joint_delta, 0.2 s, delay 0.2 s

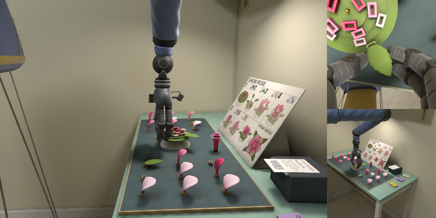R joints 94 27 -126 106 -62 -3 -101, 660 -153 883, -7 -8 -99, -4 -100 9, 35, tips 0 -32 177, 15 22 178, -15 28 178. Torso joints 864. Base. Camera 435 -926 1174, 28 93 -23, 96 -29 -2

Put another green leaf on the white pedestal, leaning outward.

R502500501502497502502507t500497500i500503500m500503500
